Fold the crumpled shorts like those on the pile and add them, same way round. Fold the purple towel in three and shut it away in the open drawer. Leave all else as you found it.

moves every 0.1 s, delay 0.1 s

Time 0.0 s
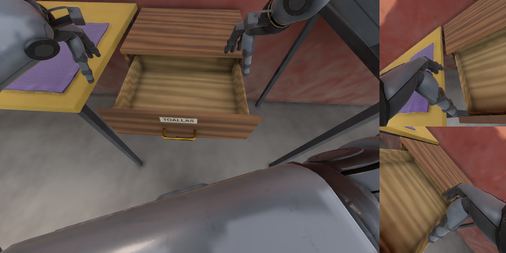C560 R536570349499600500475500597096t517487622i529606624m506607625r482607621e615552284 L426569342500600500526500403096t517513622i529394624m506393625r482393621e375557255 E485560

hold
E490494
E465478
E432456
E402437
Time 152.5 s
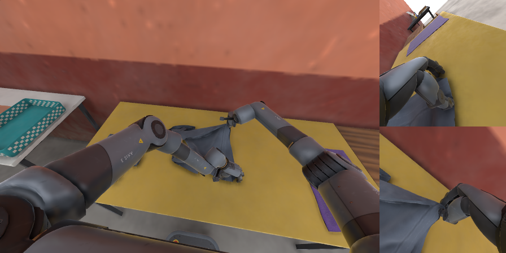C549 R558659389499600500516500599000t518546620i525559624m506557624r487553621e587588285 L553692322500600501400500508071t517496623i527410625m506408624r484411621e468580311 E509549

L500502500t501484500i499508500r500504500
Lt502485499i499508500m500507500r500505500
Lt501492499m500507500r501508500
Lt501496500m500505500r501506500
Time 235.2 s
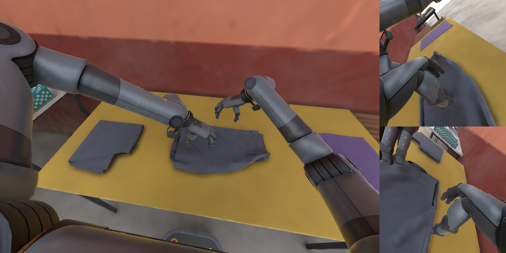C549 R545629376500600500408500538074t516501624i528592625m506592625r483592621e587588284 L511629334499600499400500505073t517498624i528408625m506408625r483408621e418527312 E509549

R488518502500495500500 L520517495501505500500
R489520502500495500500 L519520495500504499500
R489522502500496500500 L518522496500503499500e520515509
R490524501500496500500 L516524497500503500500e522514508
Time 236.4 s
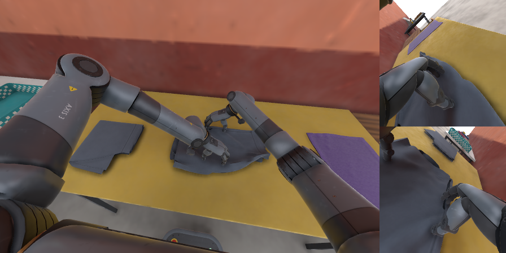C549 R535652378500600499403500523074t516501624i528592625m506592625r483592621e572589290 L527653330500600500401500517074t517499624i528408625m506408625r483408621e439545321 E509549

hold
hold
R500502496 L500502500
R499503493 L501503500
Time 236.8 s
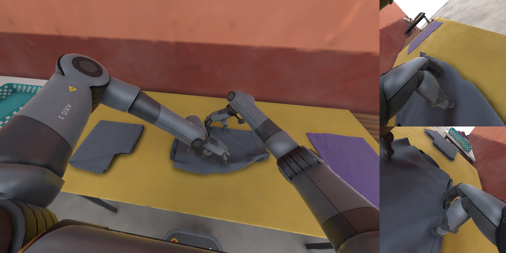C549 R535652378500600500403500523074t516501624i528592625m506592625r483592621e572589290 L527652330500600500401500517074t517499624i528408625m506408625r483408621e439545321 E509549

R499504492 L501504500
R499504493 L501503500
R499502495 L500502500
Lt500501500r500501500
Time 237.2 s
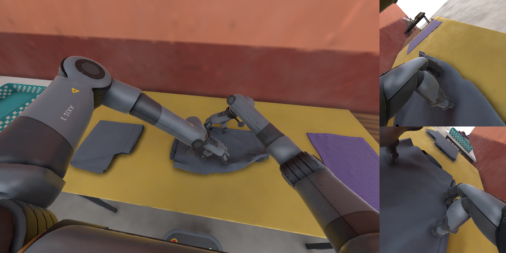C549 R534654375500600500403500523074t516501624i528592625m506592625r483592621e574592287 L527654330500600500401500517074t517499624i528408625m506408625r483408621e439546321 E509549

Lt500496500i500502500m500501499r500505500
R500500500 Lt500491500i500505500m500503499
R500500500501500501500 L500501500t500488500i500506500m500504499
R500502500 L500502500t500492500i500505500m500504500r500503500
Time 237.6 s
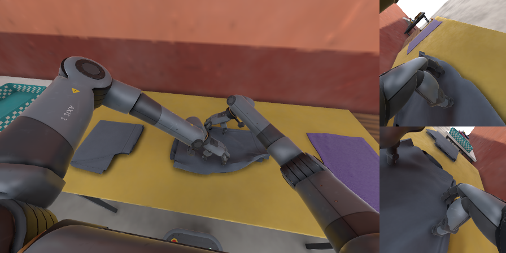C549 R534654374500600500403500523074t516501624i528592625m506592625r483592621e575593287 L527654330500600500401500517066t517493624i527411625m506410624r484412621e439546321 E509549

R500504500500501500500 L500504500i500504500m500504500r500505500
R500504500 L500504500i500503500m500504501r501507500
R500504500 L500504500m500504501r501506500
R500505500 L500505500t500501500i500502500m500503500r500504500
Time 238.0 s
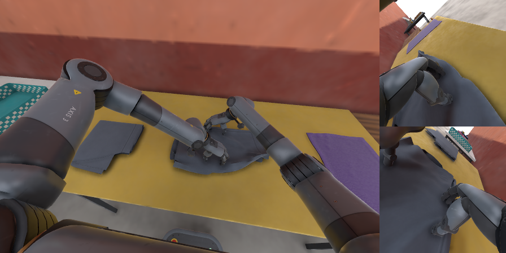C549 R535655375500600500403500524074t516501624i528592625m506592625r483592621e575593286 L527656331500600500401500517056t517488624i527416625m506415625r484418621e440547321 E509549

R500505500 L500505500r500503500
R500505500 L500504500m500502500
R500500500 L500499500r500502500
Rt501500500
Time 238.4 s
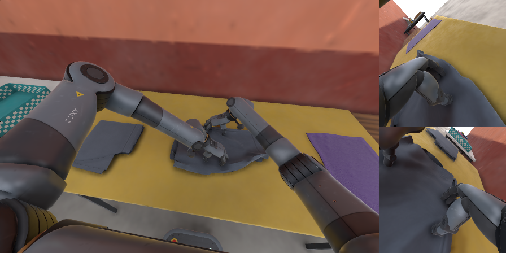C549 R534656375499600501403499524074t516501624i528592625m506592625r483592621e574593287 L527657331500600500401500517055t517489624i527417625m506417625r485422621e440549322 E509549

hold
hold
Li500501500
hold
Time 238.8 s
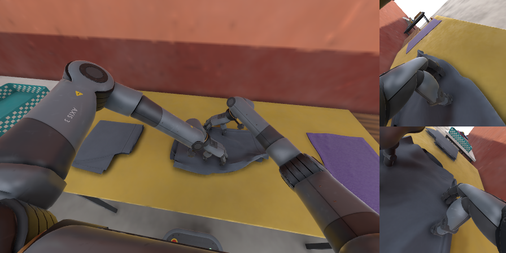C549 R535656375499600500403499524074t517501624i528592625m506592625r483592621e574593287 L527657331500600500401500517054t517489624i527418625m506418625r485423621e440548321 E509549

Rr500501501 Lr500501500
R500502500i500501500 L500502500m500501500
L500503500
R499503500r500501500 L499504500
L499504500
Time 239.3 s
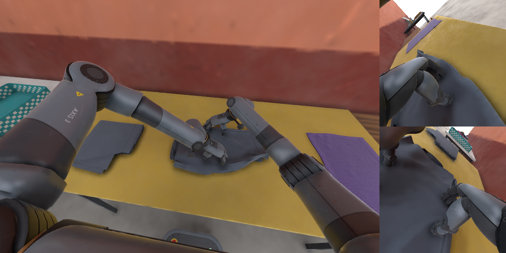C549 R535656375499600500403499524074t517501624i528592625m506593625r483592622e574593287 L527657331500600500401500517054t517489624i527418625m506418625r485424621e440549321 E509549

R500503500t500499500
R500504500r500502499
L499504500
R500504500t500502500i500498500m500498500r500498499
Rt500508500i500497500r500495500 Lt500502500i500497500m500498500r500496500
Rt501518500i499491500m500495500r500495500 Lt500505500i501494500m500494500r499490500
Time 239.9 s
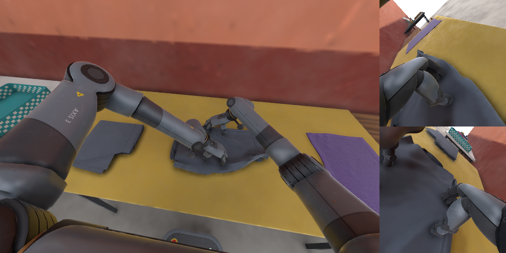C549 R534656375499600501403499524073t517502624i528592625m506592624r483591621e574593287 L527657331500600500401500517054t517489624i527418625m506419625r485424621e440549322 E509549

Rt501526498i499486500m500492499r500495500 Lt500507500i501492500m500492500r499487500
R501505500t501519499m500492500r500495500 Lt500508499m500491500
R501505500t500510499i499491500m500492500r501492500 Lt500509499i500495499m500492500
Rt500502499i499492499m500492500r501489500 L499504501t500509499m500492500
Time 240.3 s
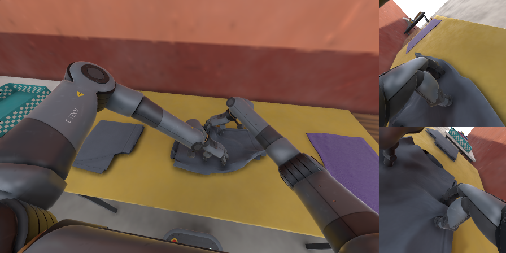C549 R534656375499600501403499524044t517523623i527582625m506584624r484585621e574593287 L527657331500600500401500517064t517492624i527411625m506413624r484411621e440549322 E509549

Rt500499500r501490500 Lm500493501
R502504500t500498500i500496500m500496500r501493500 Lt500507500
Rr500495500 Lt500508500i500501501
R502505500 Lt500501500i500503501m500499501r500503500
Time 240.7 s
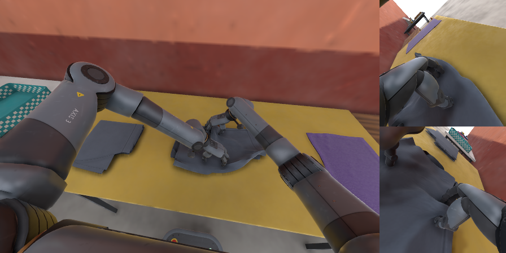C549 R534656375499600500403499524039t517521623i526578624m506577624r485574621e574593287 L528657331500600500401500517069t517495624i528409624m506410624r484410621e440549322 E509549

Rt500495501i500502500m500502501r500503501 L499505500t500493500i500506500m500502500r501506500
Rt500489501i501507500m500508501r499511501 Lt501485499i499509500m500504500
Rt500486500i501509500m500510500r499513500 L499504501t501477498i499513500m500507500
Rt500487500i501509500m500510500r499512499 Lt501481498m500507500r500503500
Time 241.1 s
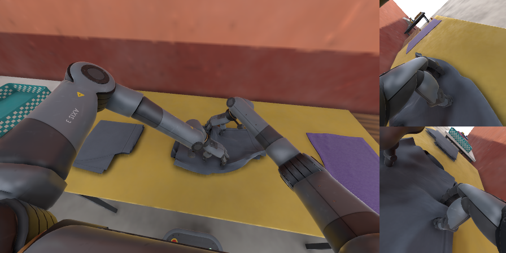C549 R534656375499600501403499524049t517515624i527581625m506581625r485579622e574593287 L528657331500600500401500517058t517488623i527416625m506412624r484416621e440549322 E509549

Rt500490500i501507500m500507500r499509499 Lt501490499m500508500r501507500
R500504500t500493500i501506500m500505500r499506499 Lt500498500i500505499m500508500r501509500
Rr500504500 L498504500t500501500r501509500
Rt500500499i500500501m500501500r500497500 Lt500501500i500502499
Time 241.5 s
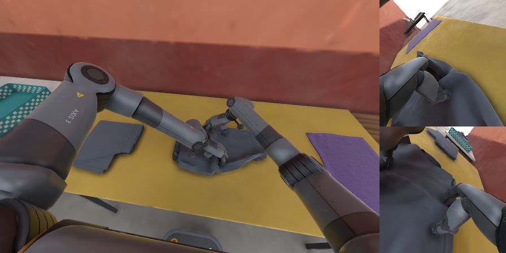C549 R534657375499600500403499524068t517504624i527588625m506589624r484590620e574593287 L528657331501600500401501517037t517476622i526425624m506420624r485424621e440549322 E509549

Rt500512500i499493500m500496500r501492501 Lt500506501i500497500m500501500r500499500
R500505500t501523499i499486500m500493500 Lt500512502i501492501m500496501r499491500
R501505500t502531496i499482498m500490499 Lt500514501i501490501m500494501r499489500
Rt502523496i499484498m500491499r501494500 Lt500513500i501492500r499491500
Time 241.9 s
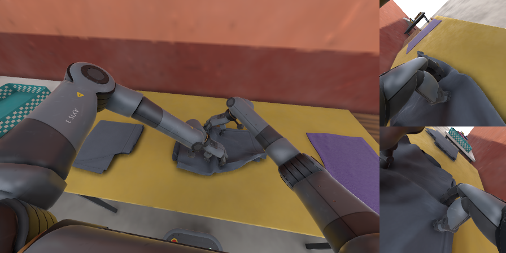C549 R534656375499600501403499524049t517518623i527582625m506584624r484583621e574593287 L528657331500600500401500517045t517482624i527421625m506420624r485421622e440549322 E509549

Rt501511498i499488499m500492500r501491500 L499505501t500511500i501494500m500495501
Rt500500501i499493500m500494501r501489500 Lt500508500m500495501
Rt499495502i500496500m500496501r501491500 Lt500506500m500495500
Ri500498500 L499504500t500499500i500503500m500500501r500502500
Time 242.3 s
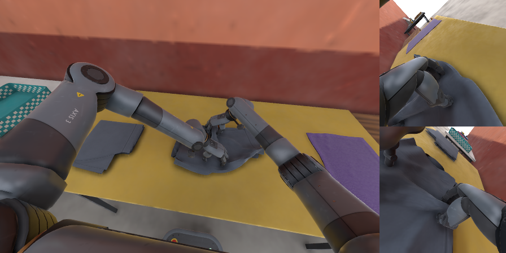C549 R534657375499600500403499524023t518532621i526570624m506574624r485573621e574594287 L528657331500600500401500517061t517493624i527414625m506416624r484415621e440549322 E509549

Rt499492502i500503501m500502501r500501500 Lt500492500m500502500r501506500
Rt499485502i501509501m500507501r499509500 Lt501481499i499509500m500505500
R502505500t499483501i501512501m500509501r499511500 Lt502471496i499514499m500508499
Rt500484500i501512500m500509500r499510500 L499505501i499513499m500509499r500504499
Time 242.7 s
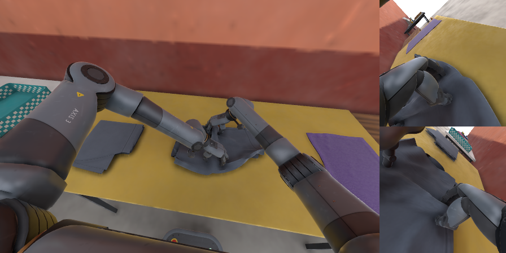C549 R534657375499600500403499524036t517522624i526573624m506576624r485575621e574593287 L527657331500600500401500517048t517483623i527420625m506418624r484420621e440549322 E509549

Rt500487500i501510500m500507500r499507499 Lt501488498m500509500r501507499
R501505500t500491500i501509500 Lt500499500m500507500r501509500
Rr500503499 Lt499504502m500506501r501508500
Rt500502500i500500501m500498501r500498500 Li500501500m500504500
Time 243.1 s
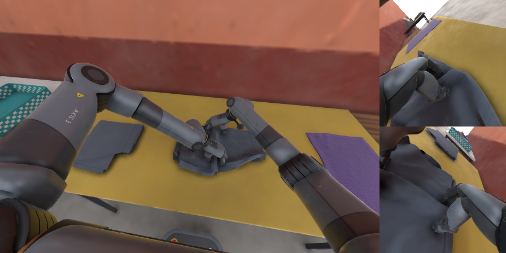C549 R534657375499600501403499524058t517509624i527583624m506584624r484584621e574593287 L528658331501600500401501517023t518468621i526429624m506427624r485428621e440550322 E509549

R500504500t500510499i500495500m500498500r501494500 Lt499508502i500497501m500500501r500499500
Rt501520498i499489499m500495499 Lt499513502i501493501m500494501r499492500
Rt502529495i499484498m500493499 Lt500516501i501491500m500492500r499489500
R501505500t502524495i499485498m500492499r500496500 Lt500515501i501492500m500492501
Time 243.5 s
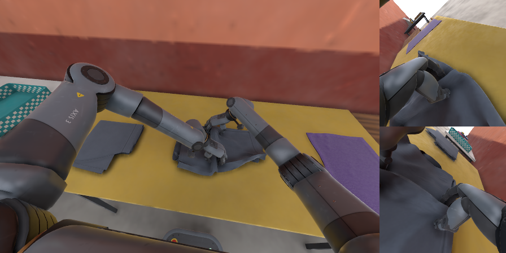C549 R534657375499600500403499524041t517521623i526577624m506581624r485579621e574593287 L528657331500600500401500517033t517475623i526426625m506426624r485426621e440550322 E509549

Rt501511498i499491499m500494500r501494500 Lt500513500i501494500m500493501
Rt500500501m500495500r501492501 Lt500511500i500496500m500494501
Rt499494503i500498501m500497501r501493500 L499504500
R502505501t499494502i500499501m500499501 Lt500499500i500502500m500500501r500502500
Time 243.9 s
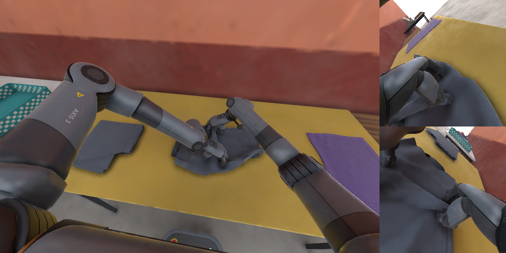C549 R534657375499600500403499524018t518535620i525568623m506572623r485571621e574594287 L527658331500600500401500517052t517488623i527419624m506420624r484420621e440549322 E509549

Rt499492502i500503501m500502501r500501500 Lt500491500i500504500m500501500r500505500
Rt499487502i501508501m500505501r499506500 Lt501480498i499509500m500505500
R502505500t500485502i501510501m500506501r499508500 Lt502471495i499514499m500507499
Rt500486501i501510501m500505501 L499505501t502475494i499514498m500508499r500503500
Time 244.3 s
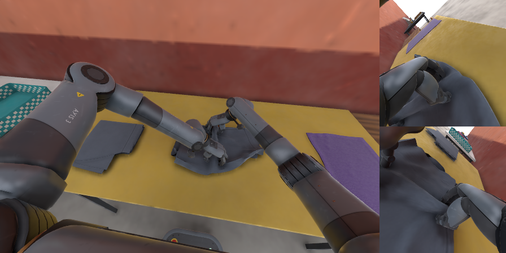C549 R534657375499600501403499524029t517526623i526570624m506574624r485573621e574593288 L527658331500600500401500517037t517477623i526424625m506423624r485424621e440549322 E509549

Rt500489501i501508501m500504501r500504500 Lt501488497i499509498m500507499r501506500
Rt500491500i501507500 Lt500500501i500504500r501507500
R501505500i501507500r500502500 L499504500t499505503i500501501m500503501r501506500
Rt500501500i500502500r500497500 Lt500506502i500500501
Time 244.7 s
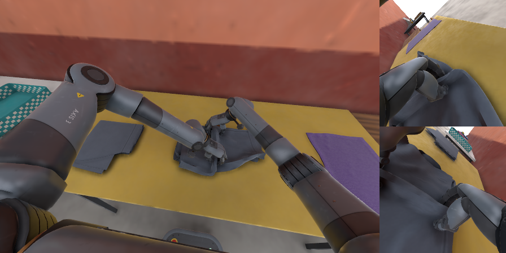C549 R534656375499600501403499524046t517514624i526577624m506578625r485577621e574593287 L528658331501600500401501517016t518463620i525433624m506429623r485431621e440550322 E509549

Rt500512499i500495500m500498499r501494500 Lt500508502i500497500m500500501r500499500
Rt501522497i499489499m500494499 Lt499512502i501494500m500497501r500495500
Rt502530493i499484497m500492498 Lt499514502i501492501m500495501r499493500
Rt502522494i499487498m500493499r500497500 Lt499513502i501493501m500495501
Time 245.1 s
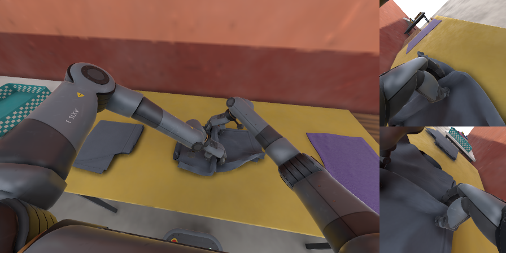C549 R534657375499600500403499524029t517528622i526571624m506574624r485572621e574593287 L528658331501600500401501517026t517472622i526430624m506429624r485429621e440549322 E509549

Rt501508498i499493499m500495500r500495500 Lt500511501i500495501m500495501r500497500
Rt500496502i500498501r500495500 Lt500510501i500496500m500496501
R502504500t499493503i500500501r500495500 Lm500496501r500499500
Rm500499501 Lt500501500i500500499m500498501r500502500
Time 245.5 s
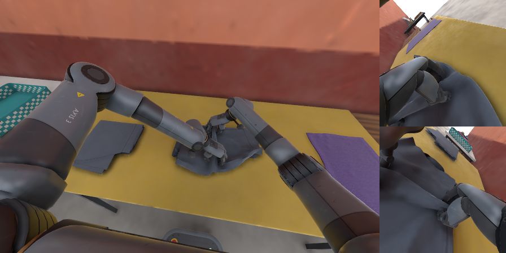C549 R534657375499600500403499524012t518538620i525564623m506569623r486567621e574593287 L528657331500600500401500517040t517482624i526424625m506426624r485425621e440549322 E509549

R502505500t499492502i500503501m500501501r500501500 Lt501492499i500505499m500501500r501506500
Rt499489502i501506501m500503501r500505500 L498504501t501483497i499510499m500504499
Rt500487502i501508501m500504501r499507500 Lt502474494i499514498m500507499r500503500
Rt500488502i501508501m500504501 Lt502477494i499512498r500501500
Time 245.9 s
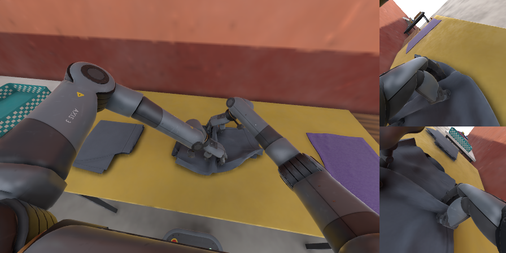C549 R534657375499600501403499524021t517529622i525566624m506569624r485568621e574593287 L527658331500600500401500517027t517472622i526431624m506427623r485431621e440549322 E509549

Rt500490501i501508501m500504501 L500504500t501489497i499507499m500505500r500503500
R501505500t500492501i501507501r500502500 Lt500499501i500502500r500504500
Lt500504502r500505500
R501505500t499500500i500503501m500501500r500498500 Lt500504502i500500501r500503500
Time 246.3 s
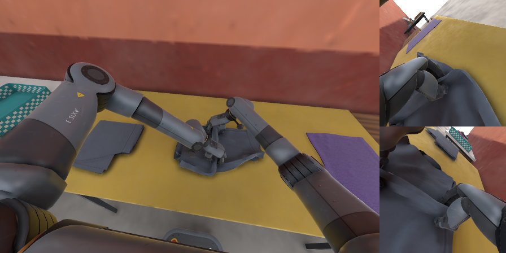C549 R534657375499600501403499524035t517520624i526572624m506573624r485573621e574593287 L528658331500600500401500517011t518461620i525436623m506431623r486434621e440549322 E509549

Rt500510499i500497500m500498500r500495500 L499505501t499507502i500498501m500500501r500500499
Rt501519496i499492499m500495499 Lt499510502i500496501m500499501r500496500
Rt502525493i499488497m500493498 Lt499512502i501494501m500498501r500495500
R501504500t502518495m500493499r500497500 Lt500511502
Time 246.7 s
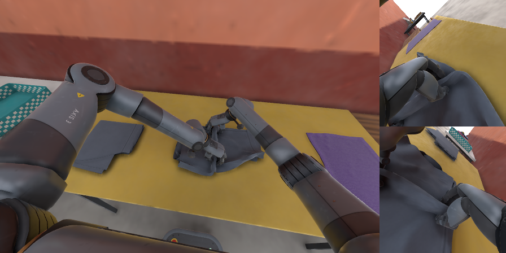C549 R534657375499600500403499524020t517532622i525567624m506570624r486568621e574593287 L528658331500600500401500517019t517468622i525435624m506432624r486433621e440550322 E509549

Rt501505499i500496500m500497500r500496500 L498504500t500510501i501494500m500498501
R502504500t500497502i500499501 Lt500508501i500495500m500498501r500499500
Rt500495502i500500501r500496500 Lt500507501m500498501
R501505500t499495502m500499501 Lt500506501i500498501m500498501
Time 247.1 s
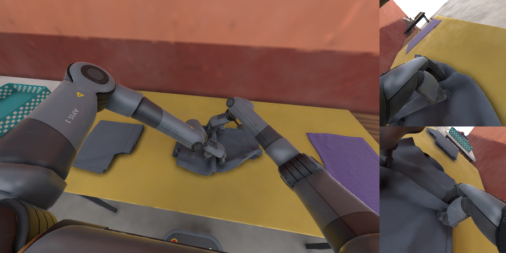C549 R534657375499600500403499524010t518539621i525563623m506566623r486565621e574594287 L527658331500600500401500517030t517476623i526429624m506431624r485430621e440549322 E509549

Rt499495502i500501501r500497500 Lt500501501m500499501r500502500
Rt499495502i500502501 Lt500494499i500502500m500501500r500504500
Rr500498500 Lt501489498i500505499m500502500
Lt501485496i499507498m500504499r500503500
Rt500496501r500501500 Lt502480494i499511497m500506498r500502500
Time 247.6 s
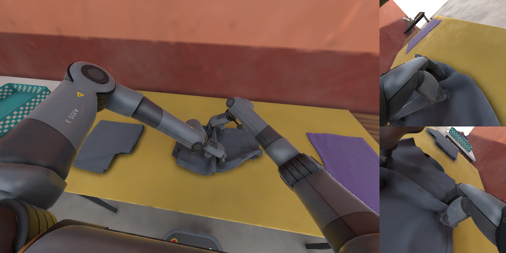C549 R534657375499600501403499524013t517534623i525563624m506565624r486562621e574594287 L527658331500600500401500517026t517473623i526430624m506431624r486433621e440549322 E509549

R502505500t500494501i500504501m500502501r500505500 Lr500502500
Rt500492501i500505501r499506500 Lt501491498m500504500r500502500
Rt499492501m500502500 Lt500496500i500503500r500502500
Rt499493501i500505501m500502500 L500504501t500500501i500501501r500502500
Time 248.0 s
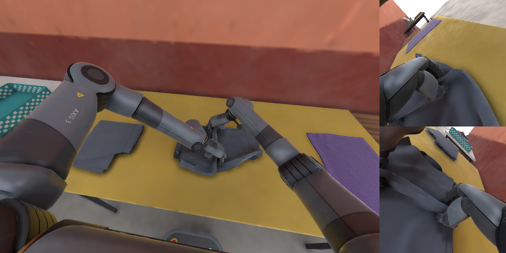C549 R534657375499600500403499524017t517531623i525564624m506566624r486565621e574594287 L527658331500600500401500517009t518461620i525437623m506434623r486436621e440549322 E509549

Rt500498501i500502501m500499501r500499500 L499505501t500498500i500503500m500504500r500503500
Rt500502500m500500501r500497500 Lr500503500
R501505500t501508499i500498500m500498500r501494500 Lt500499500i500502500r500503500
Rt501513497i500495499m500496499 L499505501t500502501i500500501m500502500
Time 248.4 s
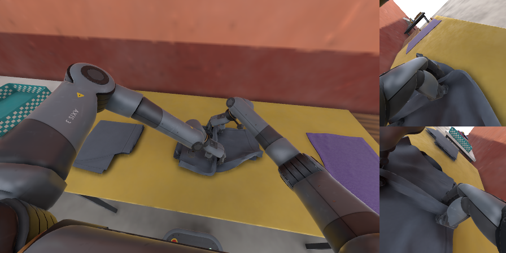C549 R534656375500600501403499524020t517528624i525564624m506566625r486566621e574593287 L528658331500600500401500517009t518462621i525438624m506435624r486438621e440550322 E509549

Rt501515496i499492498m500495498r500496500 Lt500498500i500502500m500503500
Rt501516494i499490497m500494498r500497500 Lt501491497i500506498m500505499r500502500
Rt502518493i499488496m500494498 L498504501t502483494i499509497m500507498
Rt503520491i499487495m500493497r500498500 Lt502478491i499512495m500509497
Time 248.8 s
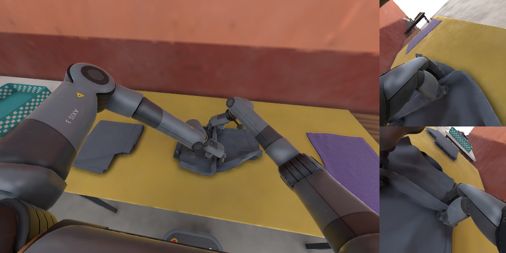C549 R534657375499600500403499524007t517539621i525561624m506563624r486561621e574594287 L528658331500600500401500517009t518463622i525438624m506436624r486440621e440550322 E509549

Rt503520491i499487495m500493498 Lt502479491
Rt503520491i499486495r500498500 Li499512496m500508498r500502499
Rt503520491m500493498 L500505500
R502505501t503521491m500492497r500498500 Lt503480491i499513496
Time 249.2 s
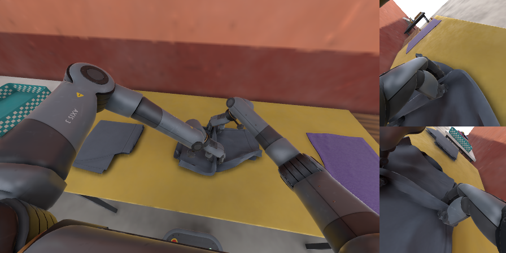C549 R534657375499600500403499524004t517540621i525560624m506562624r486559621e574594287 L527658331500600500401500517004t518460621i525440623m506439624r486440621e440550322 E509549

Ri499485495r500498500 L499504500t503479490i499513495m500508497r500503500
hold
Rt503522490m500492497r500498499 Lt503478490i499513495
Rr500498499
hold
Ri499484494m500492497r500498500 Lm500508497
R502504501
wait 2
R502500501 L499500500
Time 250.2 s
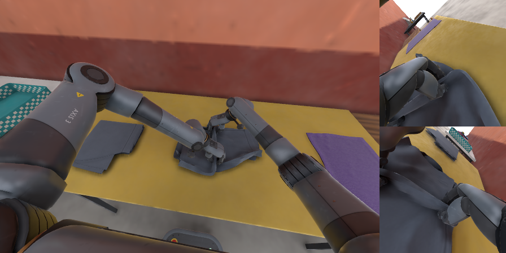C549 R534657375499600500403499524004t517540621i525560624m506561624r487558622e574593287 L527657331500600500401500517004t518460621i525440624m506440624r486442622e440549322 E509549

R502495501m500491497 L499495500
R501490501 L500490500i499514495m500508497
R500485501t503523490r500498499 L501484500
R500480500 L500479499r500502499
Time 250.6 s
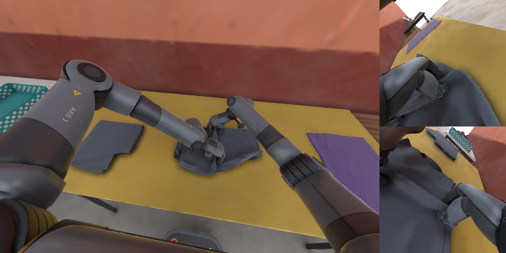C549 R534654374500600500403500524004t517540621i525560624m506561624r487557622e575593286 L527655330500600500401500517004t518460621i525440624m506440624r486442621e439547321 E509549

R501477500500499500500 L499476498
R500474500i499484494r500498500 L500473499m500509497e493480497
R500472501t503524489 L500471499t503477490
R500471501500500499500 L500470499r500502500
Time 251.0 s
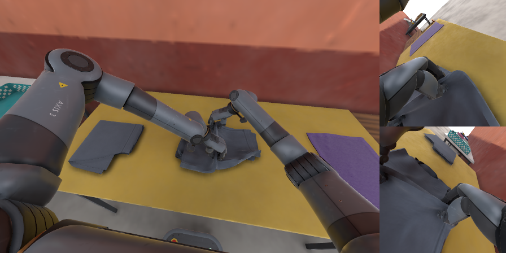C549 R535645375500600500403500523004t517540622i525560624m506561624r487557621e578592286 L527645330500600500401500516004t517460621i525440624m506440624r486442621e436541320 E509549

R500469500m500491496 L500469499i499514495
R500468500r500498499 L500468499r500503500
R500469500 L499468498i499515494e492481494
R500469501 L500469498500499501500t503476489m500509496e493482494
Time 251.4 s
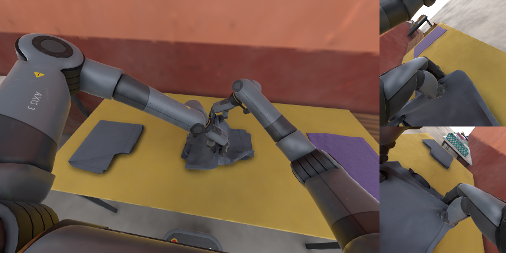C549 R535632375500600500403500523004t517540622i525560624m506561624r487557622e581589287 L527632330500600500401500516004t517460622i525440624m506440624r487443622e431534318 E509549

R500468501 L500468498e493485494
R500468501 L500468499e491485493
R499468500 L500469498e491487493
R500468500 L500469498e491488493
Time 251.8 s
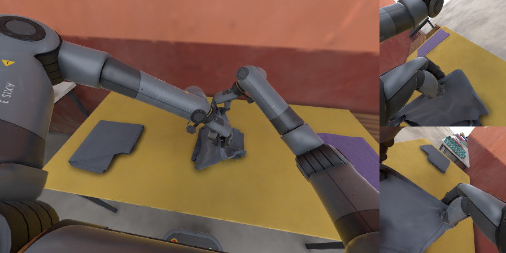C549 R535618375500600500403500523004t517540622i525560624m506561624r487556621e582584289 L527618330499600500401499515004t517460622i525440624m506440624r487443622e428527315 E509549

R500467501 L500468498e491488493
R500467501 L500468498500499500500e492488493
R500467500 L499469499e493489493
R500467500 L500468498e494489493
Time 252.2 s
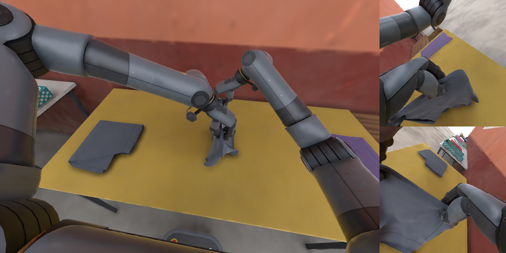C549 R534605375500600500403500523004t517540622i525560624m506561624r487556621e583579291 L527604330500600500401499515004t517460622i525441624m506440624r487443622e424522312 E509549

R500467501 L500468498e494490493
R500468501 L500469498e496491494
R500469501500501500500t503524489 L500470499499499500500e495492494
R500471501 L500472498e497492494
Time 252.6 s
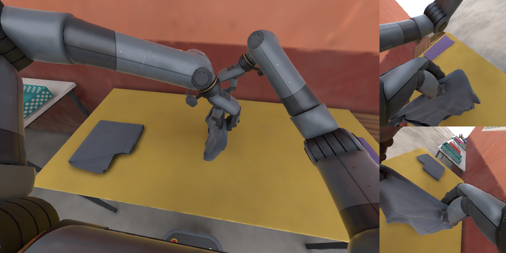C549 R534591374500600500403500522004t517540622i525560624m506561624r487556621e583573293 L527591329499600500401499514004t517460622i525441624m506440624r487443622e422517309 E509549

R500474500 L500475498e497493495
R501477500 L500478499e498494496
R501479501 L501481499
R500484501 L501485499
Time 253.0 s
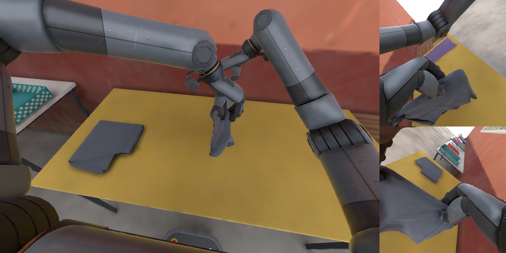C549 R534580374500600500403500523004t517540622i525560624m506561624r487556621e583568295 L527580329500600500401500513004t517460622i525441624m506440624r487443622e420514307 E509549

R500487501 L500489499
R500493501 L500494499
L500498499
hold
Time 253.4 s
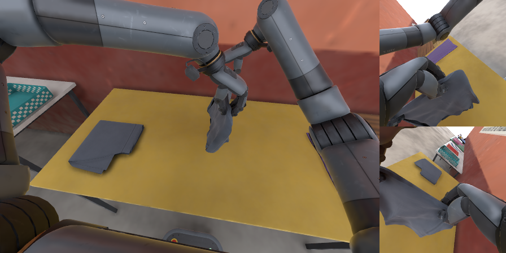C549 R534575374500600500403500523004t517540622i525560624m506561624r487556621e582565296 L527575329500600500401500513004t517460622i525441624m506440624r487443622e420513306 E509549

hold
hold
hold
hold
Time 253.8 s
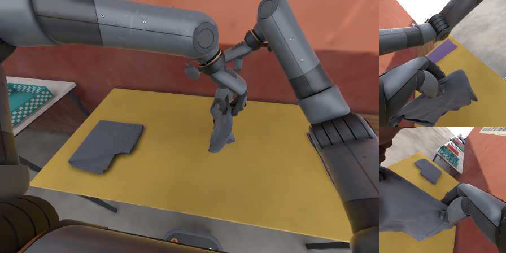C549 R534575374500600500403500523004t517540622i525560624m506561624r487556621e582565296 L527575329500600499401500513004t517460622i525441624m506440624r487443622e420513306 E509549

hold
hold
hold
hold
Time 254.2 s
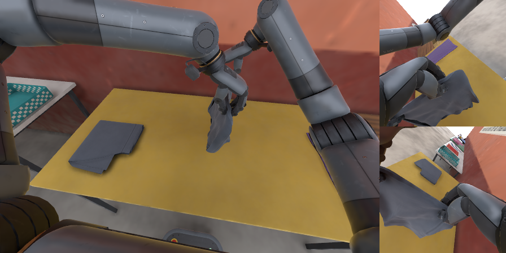C549 R534575374500600500403500523004t517540622i525560624m506561624r487556621e582565296 L527575329500600499401500513004t517460622i525441624m506440624r487443622e420513306 E509549

hold
hold
hold
hold
